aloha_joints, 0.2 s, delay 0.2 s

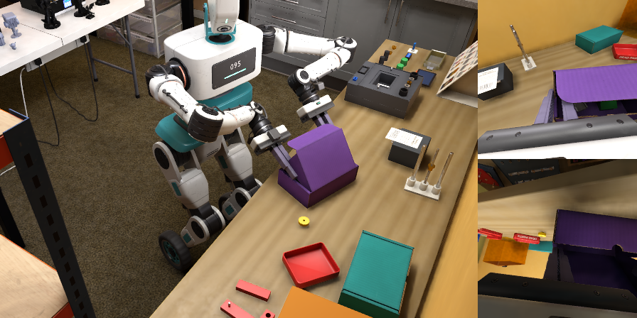R joints 96 15 -116 125 24 -103 124, 507 -66 82, 90 -10 -41, 12 99 2, 2. L joints 83 46 -89 134 -148 85 88, 514 137 102, 79 -5 -61, -5 -100 3, 17. Torso joints 282. Base. Camera 1157 -957 1064, -54 53 -65, 68 73 2
[1.456, 0.799, -1.556, 2.334, -2.587, 1.491, 1.535, 0.13, 1.675, 0.266, -2.020, 2.186, 0.423, -1.791, 2.164, 0.02, 0.282, 0.000, 0.000, 0.000]

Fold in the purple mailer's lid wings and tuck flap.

[1.476, 0.905, -1.507, 2.460, -2.487, 1.513, 1.510, 0.13, 1.667, 0.265, -2.029, 2.183, 0.415, -1.786, 2.172, 0.00, 0.281, 0.000, 0.000, 0.000]
